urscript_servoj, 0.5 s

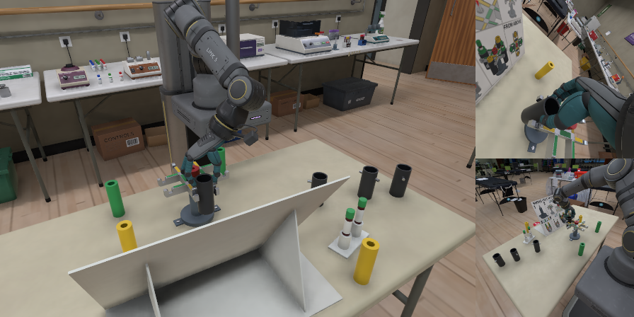R joints 46 51 44 83 -70 81 125, 490 -233 157, -1 3 -100, -32 -95 -2, 33, tips 14 16 104, 18 62 105, 4 61 105. Torso joints 563. Base. Camera 1035 -455 542, -75 43 -49, 50 86 -1
servoj([0.8112, 0.8866, 0.7759, 1.4514, -1.2289, 1.4091, 2.1732])
rq_move(152)
set_thumb([0.014, 0.016, 0.104])
set_index([0.018, 0.062, 0.105])
set_middle([0.004, 0.061, 0.105])
set_torso([0.563])
set_base([0.000, 0.000, 0.0000])

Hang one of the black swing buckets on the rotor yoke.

servoj([0.8040, 0.9152, 0.7613, 1.4569, -1.2483, 1.3862, 2.1988])
rq_move(199)
set_thumb([0.014, 0.032, 0.101])
set_index([0.017, 0.051, 0.103])
set_middle([0.004, 0.055, 0.104])
